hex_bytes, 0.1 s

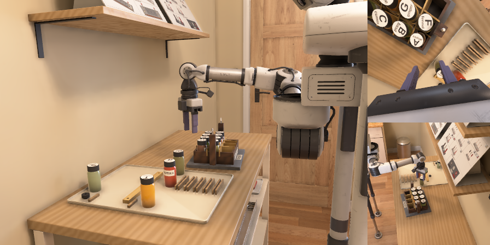R 18 257 1191, 0 100 0, 48 0 -88, 52. Base. Camera 422, -1 19 98, 100 4 0

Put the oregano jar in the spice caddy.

71186583E80880D81E87B800800800
